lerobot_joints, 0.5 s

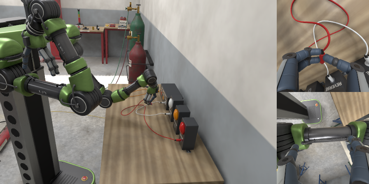R joints 2 80 130 1 110 -1, 252 -228 1309, 0 0 -100, 100 0 0, 126, tips 0 -75 146, 12 74 147, -12 74 147. L joints 15 28 102 -32 -109 -142, 560 400 890, -12 -7 -99, 33 94 -10, 3, tips 0 9 126, 12 -11 131, -12 -12 131. Torso joints 501. Base. Camera 867 -851 1614, -27 85 -44, 95 32 5
{"right_j1.pos": 1.8, "right_j2.pos": 80.3, "right_j3.pos": 129.5, "right_j4.pos": 1.2, "right_j5.pos": 110.2, "right_j6.pos": -1.0, "right_grip.pos": 100, "right_thumb_x.pos": 0.0, "right_thumb_y.pos": -74.8, "right_thumb_z.pos": 145.6, "right_index_x.pos": 11.5, "right_index_y.pos": 73.6, "right_index_z.pos": 146.7, "right_middle_x.pos": -11.5, "right_middle_y.pos": 73.6, "right_middle_z.pos": 146.7, "left_j1.pos": 14.9, "left_j2.pos": 28.0, "left_j3.pos": 101.9, "left_j4.pos": -32.2, "left_j5.pos": -109.2, "left_j6.pos": -142.4, "left_grip.pos": 3, "left_thumb_x.pos": 0.0, "left_thumb_y.pos": 8.5, "left_thumb_z.pos": 126.2, "left_index_x.pos": 11.5, "left_index_y.pos": -11.5, "left_index_z.pos": 131.3, "left_middle_x.pos": -11.5, "left_middle_y.pos": -12.5, "left_middle_z.pos": 131.2, "t1.pos": 501.2, "forward.pos": 0.0, "left.pos": 0.0, "turn_left.pos": 0.0}

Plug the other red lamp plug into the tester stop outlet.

{"right_j1.pos": 1.8, "right_j2.pos": 80.3, "right_j3.pos": 129.5, "right_j4.pos": 1.3, "right_j5.pos": 110.2, "right_j6.pos": -0.9, "right_grip.pos": 100, "right_thumb_x.pos": 0.0, "right_thumb_y.pos": -74.8, "right_thumb_z.pos": 145.6, "right_index_x.pos": 11.5, "right_index_y.pos": 73.6, "right_index_z.pos": 146.8, "right_middle_x.pos": -11.5, "right_middle_y.pos": 73.6, "right_middle_z.pos": 146.8, "left_j1.pos": 32.0, "left_j2.pos": 30.3, "left_j3.pos": 94.3, "left_j4.pos": -33.2, "left_j5.pos": -102.7, "left_j6.pos": -130.0, "left_grip.pos": 0, "left_thumb_x.pos": 0.0, "left_thumb_y.pos": -10.5, "left_thumb_z.pos": 111.2, "left_index_x.pos": 11.5, "left_index_y.pos": 8.5, "left_index_z.pos": 118.3, "left_middle_x.pos": -11.5, "left_middle_y.pos": 7.5, "left_middle_z.pos": 118.2, "t1.pos": 501.2, "forward.pos": 0.0, "left.pos": 0.0, "turn_left.pos": 0.0}
